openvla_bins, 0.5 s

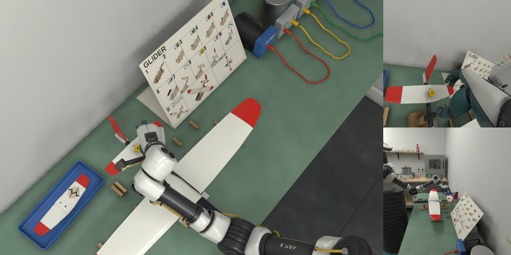R -145 51 1353, -13 28 95, -22 -94 25, 62, tips 15 8 124, 24 85 126, 6 85 125, -10 40 66, -21 39 59. Base. Camera 1441, 3 -43 -90

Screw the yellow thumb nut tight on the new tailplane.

154 127 100 169 86 83 166 128 128 128 128 128 128 128 128 128 128 128 128 128 128 128 128 128 128
